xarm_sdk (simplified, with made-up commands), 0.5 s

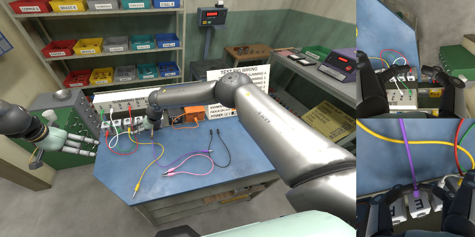R 665 47 882, 32 20 -93, -1 98 21, 6, tips 0 -12 127, 23 101 130, 0 12 131, -23 102 129. L 490 340 1037, 21 -4 -98, 17 99 -1, 21, tips 0 20 129, 23 -101 131, 0 -19 131, -23 -102 129. Base. Camera 131 -13 1516, 68 -13 -72, -19 -98 0
right.set_servo_cartesian([665.1, 47.5, 881.8, 167.4, 18.5, 176.8])
right.set_gripper_position(41)
right.move_thumb(0.0, -12.2, 127.3)
right.move_index(23.0, 101.5, 130.3)
right.move_middle(0.0, 11.5, 131.0)
right.move_ring(-23.0, 102.5, 129.2)
left.set_servo_cartesian([490.0, 339.7, 1037.3, -179.7, 12.3, 170.3])
left.set_gripper_position(142)
left.move_thumb(0.0, 20.2, 129.1)
left.move_index(23.0, -100.6, 131.0)
left.move_middle(0.0, -18.6, 130.7)
left.move_ring(-23.0, -102.2, 129.1)
base.move(0.0, 0.0, 0.0)

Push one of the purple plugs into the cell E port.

right.set_servo_cartesian([665.3, 47.7, 882.6, 167.2, 19.1, 176.5])
right.set_gripper_position(50)
right.move_thumb(0.0, -13.5, 130.8)
right.move_index(23.0, 103.9, 127.7)
right.move_middle(0.0, 12.0, 131.6)
right.move_ring(-23.0, 102.9, 128.6)
left.set_servo_cartesian([491.1, 340.0, 1036.7, -179.6, 12.2, 170.3])
left.set_gripper_position(146)
left.move_thumb(0.0, 20.3, 129.2)
left.move_index(23.0, -103.3, 128.4)
left.move_middle(0.0, -17.9, 130.6)
left.move_ring(-23.0, -102.3, 128.8)
base.move(0.7, 0.1, 0.0)
